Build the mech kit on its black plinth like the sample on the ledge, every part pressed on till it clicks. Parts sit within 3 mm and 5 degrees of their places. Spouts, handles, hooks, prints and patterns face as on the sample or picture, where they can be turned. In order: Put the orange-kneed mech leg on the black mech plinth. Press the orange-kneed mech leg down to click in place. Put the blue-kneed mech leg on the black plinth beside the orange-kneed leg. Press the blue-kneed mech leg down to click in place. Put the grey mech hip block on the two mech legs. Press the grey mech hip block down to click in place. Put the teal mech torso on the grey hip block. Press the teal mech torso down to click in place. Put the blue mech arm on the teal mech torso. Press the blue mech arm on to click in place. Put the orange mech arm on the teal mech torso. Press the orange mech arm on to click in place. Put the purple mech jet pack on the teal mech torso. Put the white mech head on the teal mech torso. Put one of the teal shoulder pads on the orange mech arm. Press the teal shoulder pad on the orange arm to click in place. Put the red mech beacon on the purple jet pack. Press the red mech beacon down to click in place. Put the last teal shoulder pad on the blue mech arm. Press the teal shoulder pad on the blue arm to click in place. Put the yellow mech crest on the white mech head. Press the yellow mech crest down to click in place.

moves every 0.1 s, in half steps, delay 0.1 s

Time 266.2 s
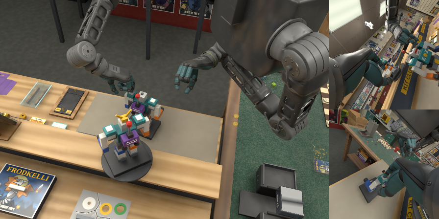C549 R472697443513599501598487512025t515519625i515575625m506543574r490540566e463629518 L524680433468564430573564525019t515477624i515430625m506456574r490460566e618692408

R509544508
hold
R510544506
R510544506
hold
R510542506
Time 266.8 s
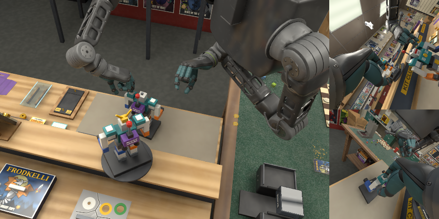C549 R472697443514599501598486512025t515519625i515575625m506543574r490540566e463630518 L524680433468564430573564525019t515477624i515430625m506456574r490460566e618692408

R508534505e500498500
R507522504
R503506502
R502492501i501499501
R500480500
R501470498i501500500
